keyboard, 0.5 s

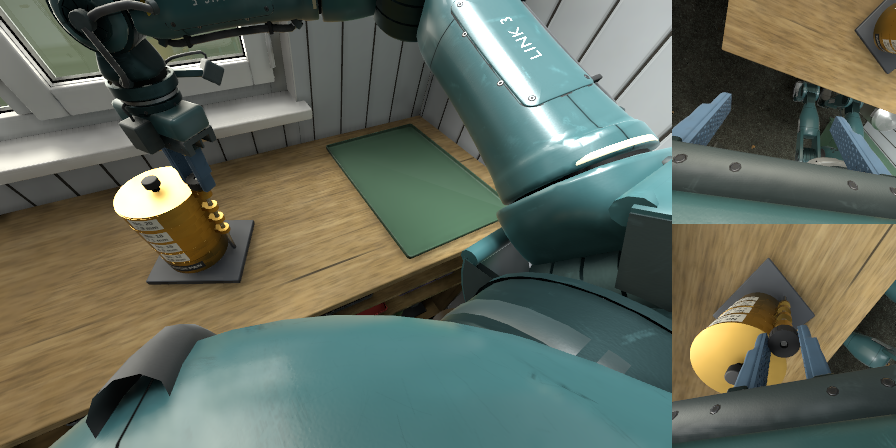R -221 263 311, 0 100 1, 89 1 -45, 31. L -466 116 26, 0 100 0, 86 0 51, 110. Base. Head -31 51. Camera 1273, 0 77 64, 100 0 0

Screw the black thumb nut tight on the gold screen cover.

R> w1 e40 x3
